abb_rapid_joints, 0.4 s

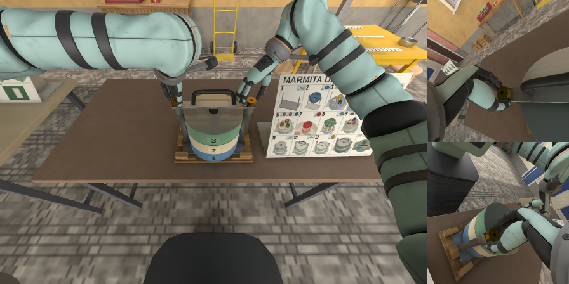R joints 85 46 -40 78 154 -122 -18, 528 -113 232, 0 0 -100, -43 90 0, 34, tips 13 16 105, 18 62 105, 3 63 105. L joints 113 52 -80 108 120 -128 160, 527 113 233, 0 1 -100, -80 -60 0, 33, tips 13 -16 104, 18 -63 106, 4 -62 106. Torso joints 180. Base. Head 0 43. Camera 183 0 506, 57 0 -82, 0 -100 0
T_ROB_R: MoveAbsJ [84.7,46.0,-40.0,78.2,154.2,-122.2,-18.3], vmax, fine, tool0;
T_ROB_R: g_MoveTo 33.7;
T_ROB_R: Set_thumb [12.7,16.1,104.7];
T_ROB_R: Set_index [17.8,62.2,105.3];
T_ROB_R: Set_middle [3.1,62.6,105.3];
T_ROB_L: MoveAbsJ [113.2,51.7,-80.4,108.5,120.1,-128.2,160.3], vmax, fine, tool0;
T_ROB_L: g_MoveTo 33.4;
T_ROB_L: Set_thumb [13.0,-16.5,104.2];
T_ROB_L: Set_index [17.7,-62.6,105.6];
T_ROB_L: Set_middle [3.6,-62.3,105.6];
Set_torso [180.5];
Set_base [0.0,0.0,0.0];
Set_head [0.0,43.0];

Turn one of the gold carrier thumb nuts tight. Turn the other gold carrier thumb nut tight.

T_ROB_R: MoveAbsJ [83.9,46.9,-39.4,80.2,151.9,-119.5,-16.4], vmax, fine, tool0;
T_ROB_R: g_MoveTo 22.2;
T_ROB_R: Set_thumb [12.7,22.1,104.7];
T_ROB_R: Set_index [17.8,57.3,105.3];
T_ROB_R: Set_middle [3.1,57.6,105.3];
T_ROB_L: MoveAbsJ [110.5,52.2,-77.0,109.4,118.2,-128.5,157.0], vmax, fine, tool0;
T_ROB_L: g_MoveTo 22.0;
T_ROB_L: Set_thumb [13.0,-21.5,105.2];
T_ROB_L: Set_index [17.7,-56.6,105.6];
T_ROB_L: Set_middle [3.6,-56.3,105.6];
Set_base [-0.1,0.1,0.0];
